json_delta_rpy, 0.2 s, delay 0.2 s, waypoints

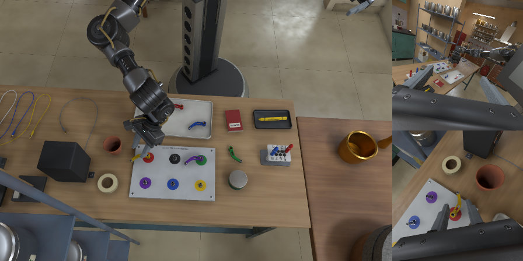R 411 -695 75, 8 -53 -84, -99 -11 -2, 38. L 465 67 392, -8 -99 -7, -99 7 13, 110. Camera 802 -781 987, -33 29 -90, 59 81 4

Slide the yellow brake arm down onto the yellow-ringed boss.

{"right": {"position": {"x": -3.0, "y": -8.6, "z": -5.5}, "rotation": {"roll": 0.5, "pitch": 1.0, "yaw": -1.7}}, "left": {"position": {"x": -0.1, "y": 0.0, "z": 0.6}, "rotation": {"roll": -0.1, "pitch": 0.0, "yaw": -0.1}}}
